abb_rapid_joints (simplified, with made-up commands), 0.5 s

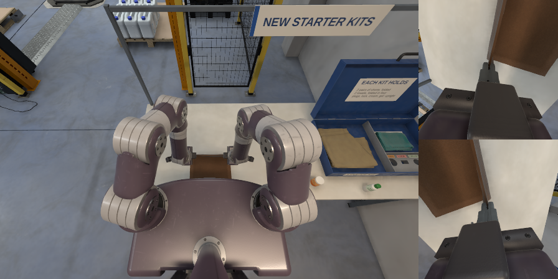R joints -14 39 76 72 0 -32 -76, 374 -111 937, 40 10 -91, 92 -2 40, 3. L joints -15 54 52 91 0 -41 -75, 374 103 937, 41 -12 -91, -91 -2 -41, 3. Torso joints 967. Base. Head 0 62. Camera 7 0 1824, 47 0 -88, 0 -100 0
T_ROB_R: MoveAbsJ [-14.0,39.5,76.1,71.6,0.1,-31.5,-76.3], v10, fine, tool0;
T_ROB_R: g_MoveTo 2.7;
T_ROB_L: MoveAbsJ [-15.3,53.8,51.5,90.9,-0.4,-41.3,-74.7], v10, fine, tool0;
T_ROB_L: g_MoveTo 2.6;
Set_torso [967.4];
Set_base [0.0,0.0,0.0];
Set_head [-0.1,62.1];

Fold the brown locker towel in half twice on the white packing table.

T_ROB_R: MoveAbsJ [-14.2,40.1,78.2,71.1,0.3,-37.0,-76.3], v20, fine, tool0;
T_ROB_R: g_MoveTo 0.0;
T_ROB_L: MoveAbsJ [-15.3,54.7,53.7,90.4,-0.6,-47.3,-74.4], v20, fine, tool0;
T_ROB_L: g_MoveTo 0.0;
